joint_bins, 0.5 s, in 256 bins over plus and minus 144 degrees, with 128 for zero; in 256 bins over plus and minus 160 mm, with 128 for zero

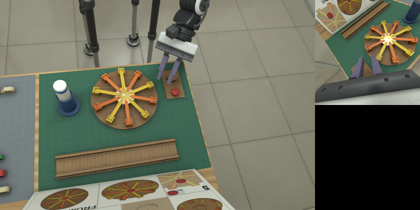R joints -80 106 105 142 118 27 -36, 649 -38 69, 52 -48 -71, -67 -74 0, 22. Torso joints 570. Camera 980 -266 694, -36 25 -90, 35 93 12

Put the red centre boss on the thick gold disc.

125 125 132 124 129 121 134 88 128
